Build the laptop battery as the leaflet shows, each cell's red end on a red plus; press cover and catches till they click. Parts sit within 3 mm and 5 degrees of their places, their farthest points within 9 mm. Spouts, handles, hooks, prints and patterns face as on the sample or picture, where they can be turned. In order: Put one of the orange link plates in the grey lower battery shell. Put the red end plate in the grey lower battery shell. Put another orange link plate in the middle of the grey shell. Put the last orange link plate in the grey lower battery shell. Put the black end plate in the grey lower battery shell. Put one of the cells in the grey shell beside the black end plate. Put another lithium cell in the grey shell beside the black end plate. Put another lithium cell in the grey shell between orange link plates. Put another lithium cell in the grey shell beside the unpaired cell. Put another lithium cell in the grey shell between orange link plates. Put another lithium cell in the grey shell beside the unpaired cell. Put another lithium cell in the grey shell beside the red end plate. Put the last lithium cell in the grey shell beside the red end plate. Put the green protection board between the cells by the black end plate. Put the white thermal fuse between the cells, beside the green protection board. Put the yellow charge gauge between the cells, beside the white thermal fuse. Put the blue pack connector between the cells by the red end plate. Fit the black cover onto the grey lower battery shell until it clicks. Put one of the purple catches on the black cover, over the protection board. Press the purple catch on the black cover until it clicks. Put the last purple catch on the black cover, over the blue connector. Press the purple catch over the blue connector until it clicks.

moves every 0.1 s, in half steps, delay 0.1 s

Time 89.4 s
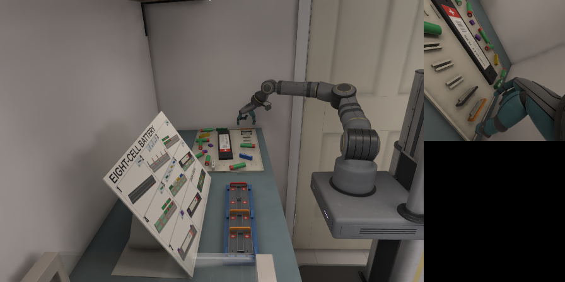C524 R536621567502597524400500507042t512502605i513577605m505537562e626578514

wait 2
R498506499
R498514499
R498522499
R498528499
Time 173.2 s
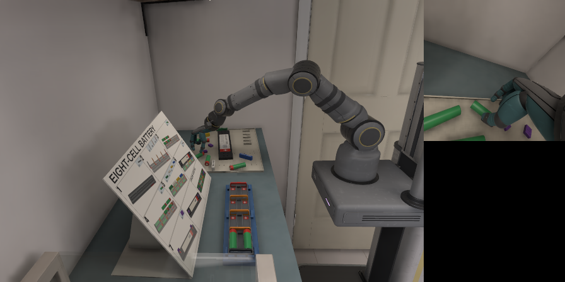C524 R478623503484597481424500565016t513519604i513560605m505536562e568546459

R500528500
R502526501
R499520502
R500514500
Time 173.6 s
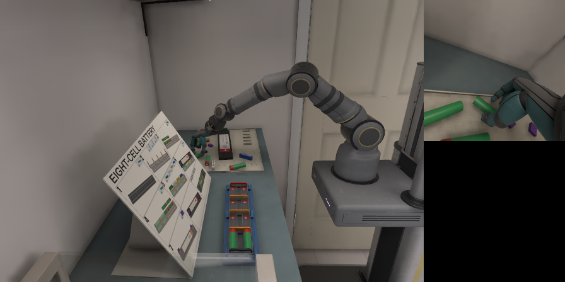C524 R478627503484597482424500565016t513519604i513560605m505536562e567547460

R500508500
hold
hold
hold
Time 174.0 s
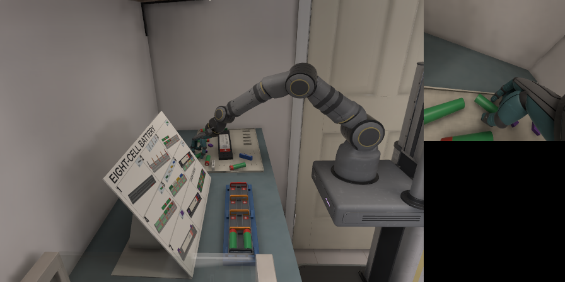C524 R478629503484597481424500565016t513519604i513560605m505536562e567548460

Rt500502500i500497500
R499500502t500505500i500495500
hold
Rt500504500i500495500
R500500500t500504500i500495500
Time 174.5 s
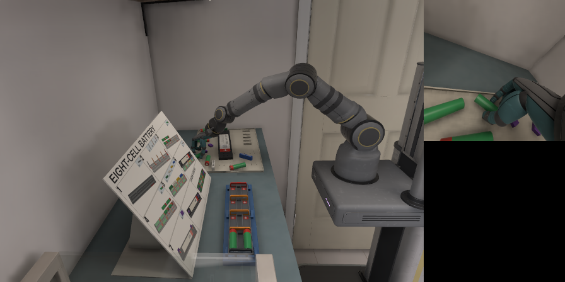C524 R478629503484597481424500565010t513523604i513556605m505536562e567548460

Rt500504500i500495500
Rt500504500i500495500
Rt500504499i500495499
R500492500t501509497i502490496m500500498
R500482500t501513495i502486494m500500497
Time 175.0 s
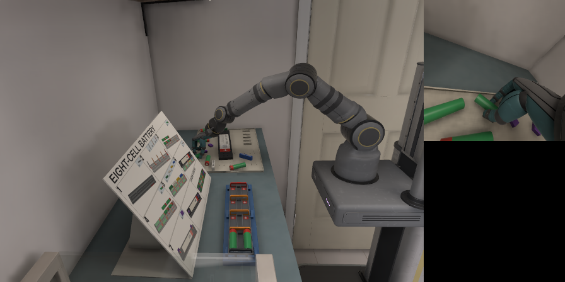C524 R478629503484597481424500565006t513525605i513552606m505536562e567548460

R502466501i502487495
R502456501t501515496i502487496m500500497
R500454500m500500497
R500456500
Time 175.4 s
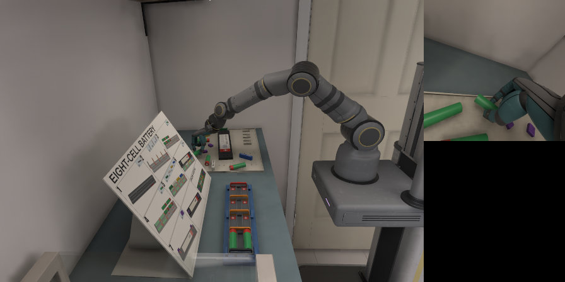C524 R478624503484597481424500565005t513526604i513551605m505537559e568547459

R500470500
R500484500501498498500t502513496m500500497
hold
hold
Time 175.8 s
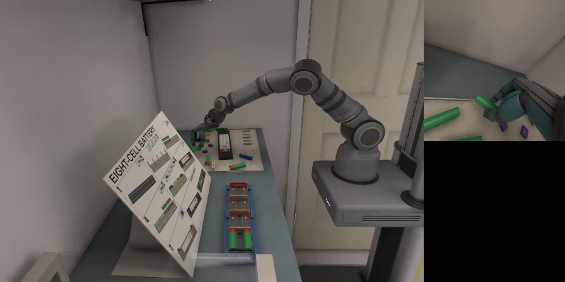C524 R478620502484597482424500564005t513527604i513552606m505537556e569545458

R499498502500500500500m500500498
hold
R507492498
R520482493
R540470483500498500500
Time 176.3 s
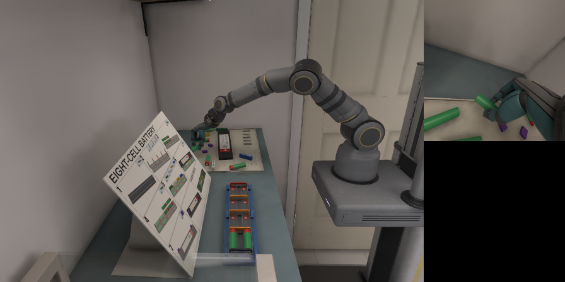C524 R479619502485597482423500564005t513526605i513552606m505537553e569545458

R561462473500494500500
R583464463500490500500
R605472454500484500500
R614482439498480499500
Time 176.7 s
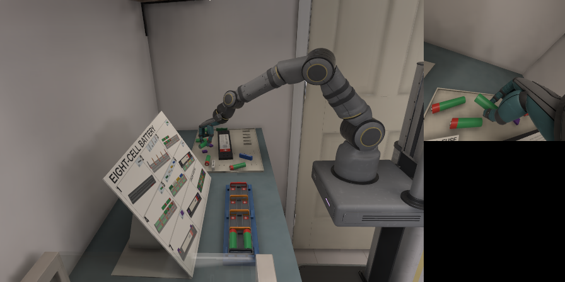C524 R489613498485597482421499562005t513526605i513552606m505537553e578537456

R615490421498476499500
R595496401498476499500
R569500382498476499500
R542502369498476499500
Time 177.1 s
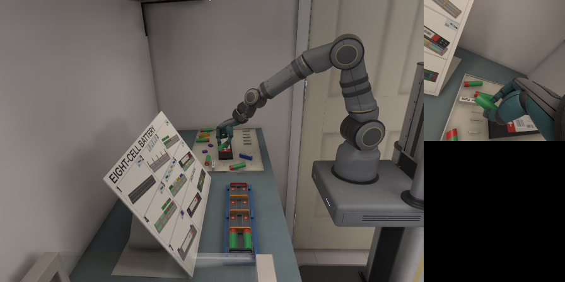C524 R506611485487597480414499552005t513526605i513552606m505537553e596528456

R519500359498476499500
R504500355498474499500
R497498355500474500500
R494500355498476499500
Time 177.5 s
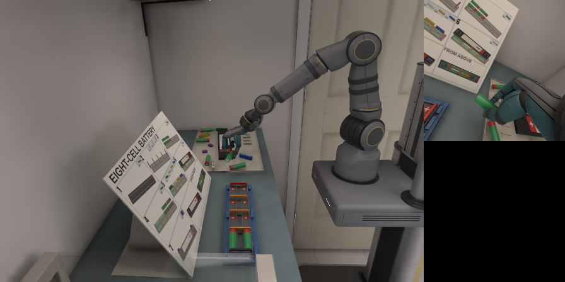C524 R510612461490597478408499539005t513526605i513552606m505537553e605526454

R492498356498476499500
R492498356498476499500
R492498356500476500500
R493498354499478502500
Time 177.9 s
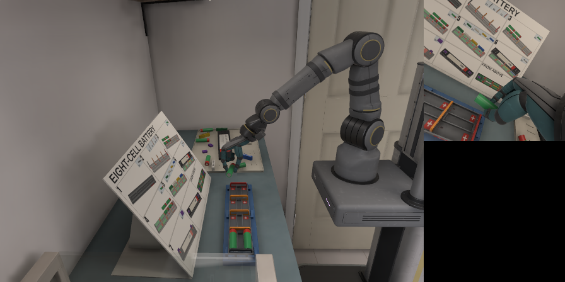C524 R509612438494597477403500526005t513526605i513552606m505537553e605526451

R493500354499478502500
R492500361497478500500
R492502371497480500500
R494506385498486499500
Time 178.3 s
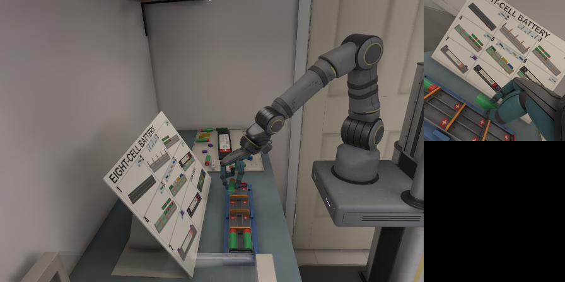C524 R508612414496597476401500514005t513526605i513552606m505537553e601527445

R495510404500490500500e481516448
R496518426
R498524453
R498528476t500513496m500501499
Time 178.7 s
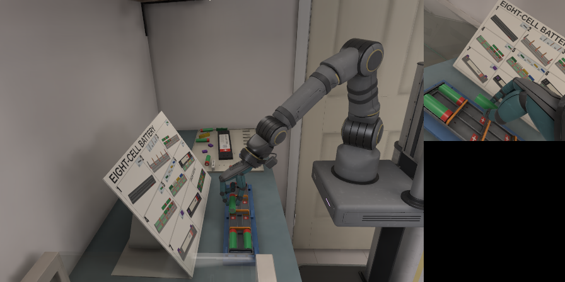C524 R507614398498597476400500508005t513526605i513552606m505537553e597530437

R499528492
R498524499
R499520502
R500514503
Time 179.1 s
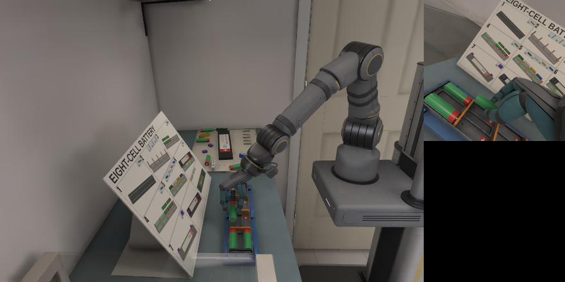C524 R507619396498597475400500508005t512527604i513552606m505538552e595531434

R500508503
R500504503
hold
hold
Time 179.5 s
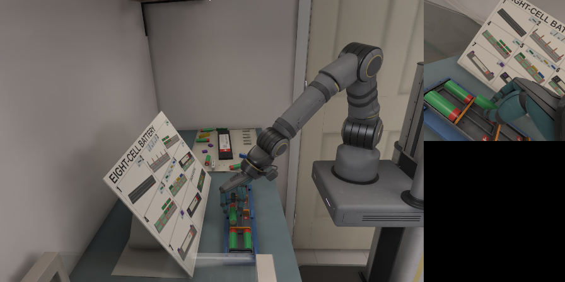C524 R507620396498597475400500508005t512527604i513552606m505538552e595532433

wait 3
R500500500497502500500
R500502500
R502508501497502500500
R500512503
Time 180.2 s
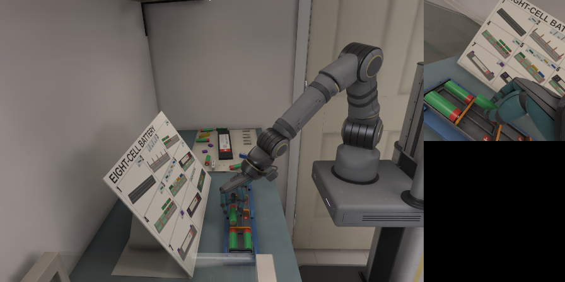C524 R507620396498597474400500509005t512527604i513552606m505538552e595532433

R500514503
R499514502
R499514502
R499514502
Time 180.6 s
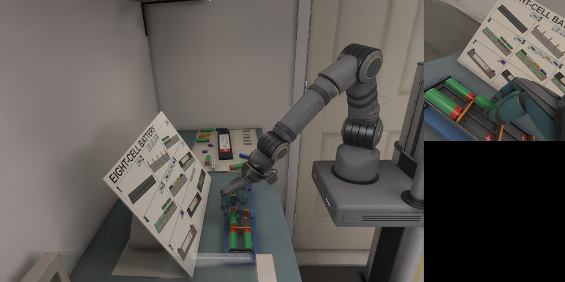C524 R507623396497597474400500509005t512527604i513552606m505538552e594532432

Rt502513496
hold
hold
hold
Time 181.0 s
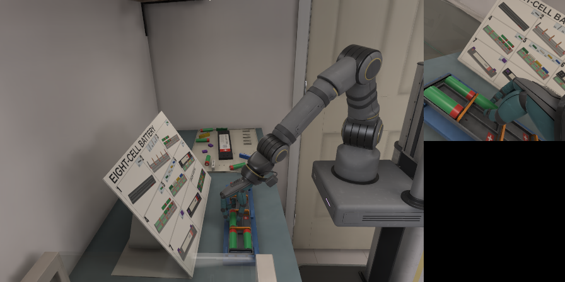C524 R507624396497597474400500509005t512527604i513552606m505538552e593533431

hold
R499502502t501507498i501493498
Rt499500500i500499500
Rt500499500i500501500
Rt500499500i500502500
Rt501499500i500503500
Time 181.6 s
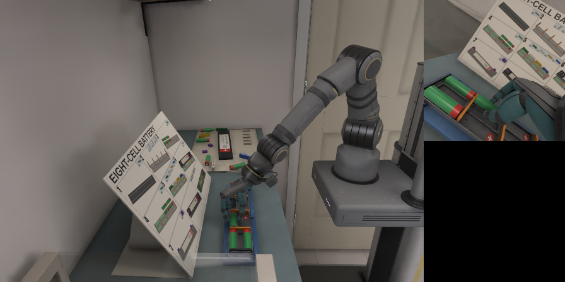C524 R507625396497597474400500509008t512524605i513552606m505538552e593533431

Rt501498500i500503500
Rt500495500i499507500m500499504
Ri500507500m500499505
Ri500504500m500500506
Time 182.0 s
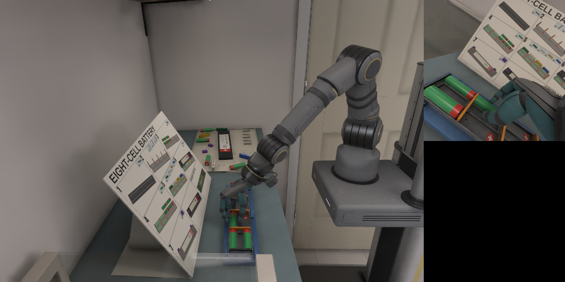C524 R507625396497597474400500509013t513521605i513557606m505537554e593533431

Rm500500505
Ri500499500m500500505
hold
R500490503
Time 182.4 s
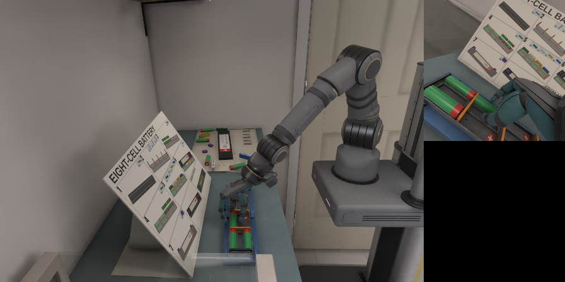C524 R507625396497597474400500509016t512519605i513560606m506537561e593533431

R500474503m500500501
R510452503
R528434503501498498500
R557434508504496498500
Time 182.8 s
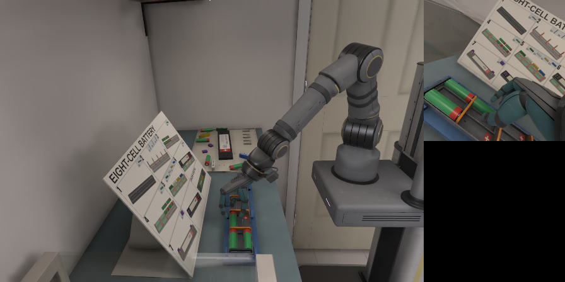C524 R508620396497597474400500509016t512519605i513559606m506537562e595532432

R592450514508492499500
R602472537513490500500
R590488573516488499500
R559498608518486499500
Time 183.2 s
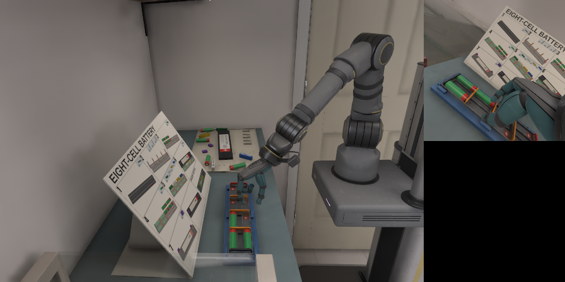C524 R521612400498598479400499504016t512519605i513559606m506537562e606526441

R523502628518486499500
R499502637518484499500
R482500640518486499500
R476500640518486499500e508506559
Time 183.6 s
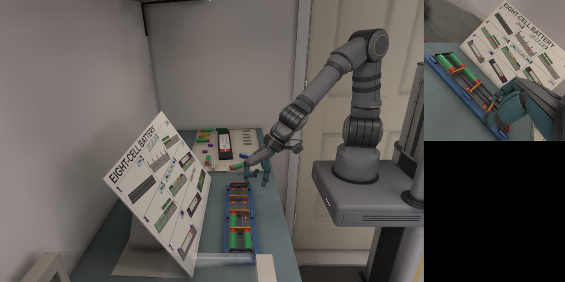C524 R526612420500599489400499496016t512519605i513559606m506537562e611525457

R472500642520486500500
R471500641519484502500
R468500641519484502500
R460500638520484503500e488520566
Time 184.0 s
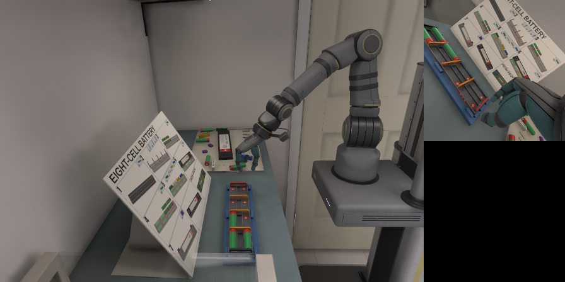C524 R521612444500600499401500488016t512519605i513559606m506537562e612526467

R450500633520486503500e475526569
R433500622519486504500e458532569
R412502609519486504500
R396504591519486504500
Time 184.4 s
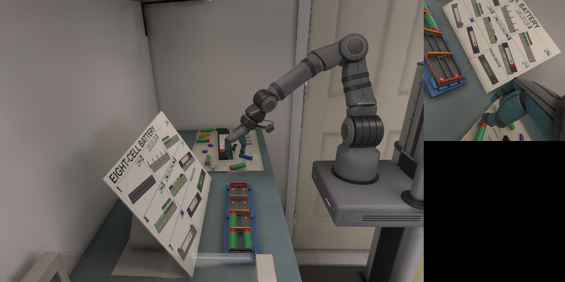C524 R512612465497600509402499479016t512519605i513559606m506537562e609530479

R380504572519486504500
R377506557518488503500
R379510544515490504500
R393516535512492504500
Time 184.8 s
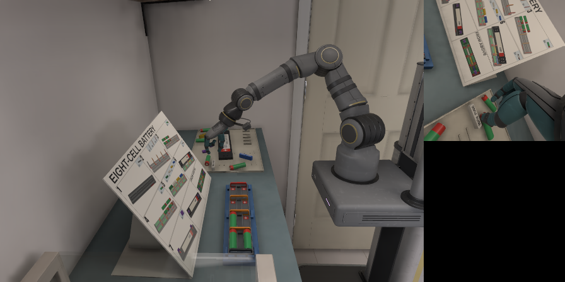C524 R493612477495598518404500471016t512519605i513559606m506537562e595539488

R411524525
R436530519505498504500
R463534509
R484532505
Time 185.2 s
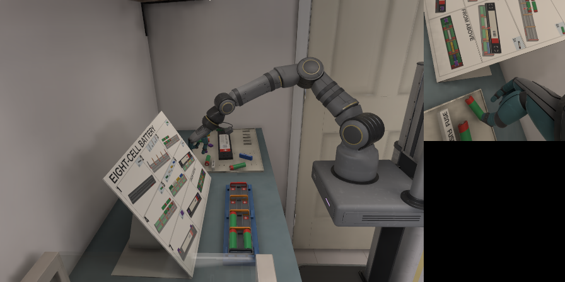C524 R479617482493597522405500468016t512519605i513559606m506537562e582549491

R494526501
R497518500
R500512500
R500508500
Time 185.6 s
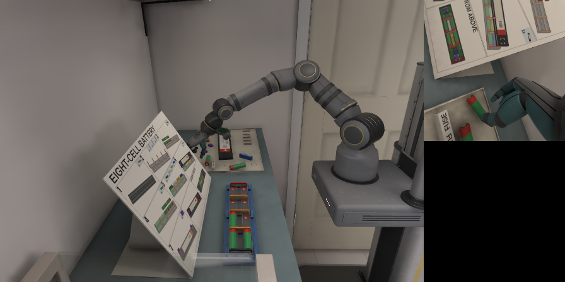C524 R478621482492597523405500468016t512519605i513559606m506537562e580551491

hold
hold
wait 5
R500506500
R500514500
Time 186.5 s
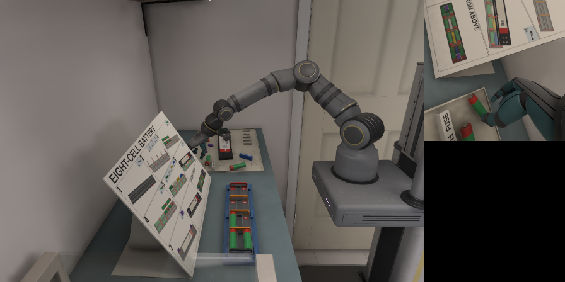C524 R478622482492597523405500468016t512519605i513559606m506537562e579551491

R500522500
R502526501501498498500
R502528501
R502526501
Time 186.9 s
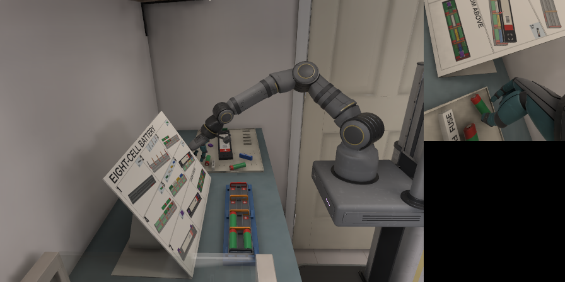C524 R478625482492597523405500468016t512519605i513559606m506537562e579552491

R500520500500500500500
R500514500
hold
hold
